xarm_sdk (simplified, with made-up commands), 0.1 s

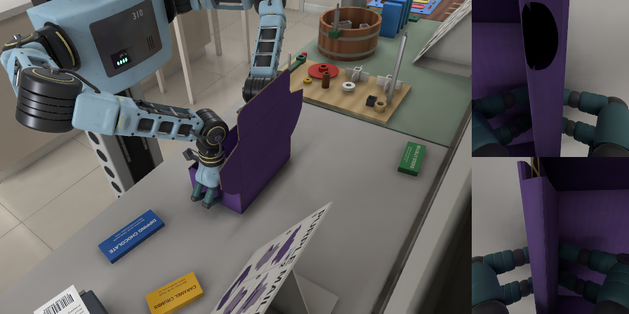R 462 -118 806, 0 -7 -100, -2 100 -7, 10, tips 19 -12 106, 19 15 107, -19 15 106, -19 -10 103. L 462 128 799, 0 18 -98, -1 98 18, 12, tips 19 5 106, 19 -23 109, -19 -23 109, -19 5 107. Base. Camera 903 -520 1486, -49 55 -67, 79 61 -8
right.set_servo_cartesian([461.5, -118.1, 806.1, -175.7, -0.1, -178.9])
right.set_gripper_position(80)
right.move_thumb(18.6, -11.6, 105.6)
right.move_index(18.6, 15.0, 106.6)
right.move_middle(-18.6, 15.0, 106.3)
right.move_ring(-18.6, -9.7, 103.1)
left.set_servo_cartesian([462.4, 128.3, 799.4, 169.7, 0.1, -179.3])
left.set_gripper_position(93)
left.move_thumb(18.7, 4.9, 106.3)
left.move_index(18.6, -23.5, 108.6)
left.move_middle(-18.6, -23.1, 108.8)
left.move_ring(-18.6, 4.9, 106.7)
base.move(0.0, 0.0, 0.0)

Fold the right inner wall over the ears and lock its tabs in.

right.set_servo_cartesian([461.8, -117.4, 796.6, -174.5, 0.0, -178.8])
right.set_gripper_position(40)
right.move_thumb(18.6, -7.6, 105.6)
right.move_index(18.6, 11.0, 104.6)
right.move_middle(-18.6, 11.0, 104.3)
right.move_ring(-18.6, -5.7, 104.1)
left.set_servo_cartesian([462.0, 129.2, 794.4, 168.7, -0.1, -179.2])
left.set_gripper_position(114)
left.move_thumb(18.7, 5.0, 106.2)
left.move_index(18.6, -25.8, 110.6)
left.move_middle(-18.6, -25.1, 110.6)
left.move_ring(-18.6, 5.0, 106.7)
base.move(0.0, -0.1, 0.0)
